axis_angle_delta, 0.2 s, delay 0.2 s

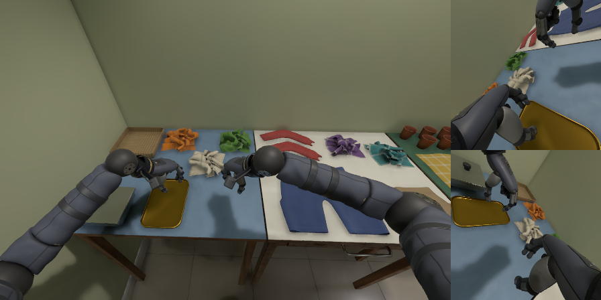R 509 -25 122, 0 0 -100, 80 60 0, 45, tips 15 16 124, 24 77 125, 6 77 125, -10 40 66, -22 39 60. L 529 196 92, 0 0 -100, -81 59 0, 45, tips 15 -17 124, 24 -76 125, 6 -77 125, -10 -41 66, -21 -39 59. Base. Head 0 43. Camera 133 1 634, 73 1 -68, 1 -100 0

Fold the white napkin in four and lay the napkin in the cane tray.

right position: -0.8 0.4 -1.9; rotation: -0.01 -0.02 1.00 3.3; gripper: 4.6; thumb: 0.0 0.1 0.1; index: 0.0 0.0 0.0; middle: 0.0 0.0 0.0; little: 0.0 0.0 0.0
left position: 0.5 -2.7 0.1; rotation: -0.05 0.04 -1.00 4.2; gripper: 4.5; thumb: 0.0 0.0 0.0; index: 0.0 0.0 0.0; middle: 0.0 0.0 -0.1; ring: 0.0 0.0 -0.1; little: -0.1 0.0 0.0
base: 0.0 0.0 0.0
